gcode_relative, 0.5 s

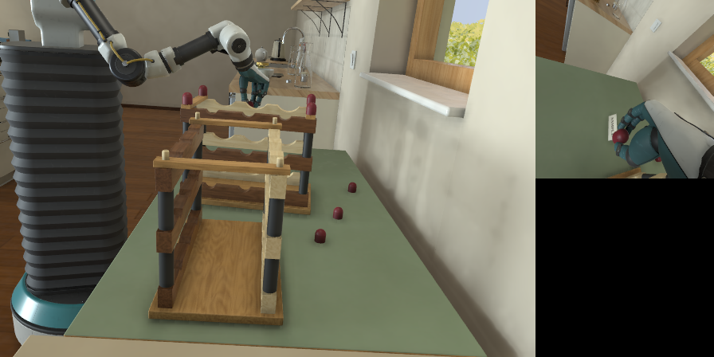R 552 -291 234, 0 1 -100, 79 62 1, 18, tips 15 29 124, 24 64 125, 6 62 125, -10 38 59, -21 40 53. Base. Camera 224 -1633 455, 27 91 -32, 96 -27 7

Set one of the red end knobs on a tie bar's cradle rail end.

G91 G1 X-48.5 Y-74.7 Z65.2 A-0.2 B0.0 C13.2 S3.1
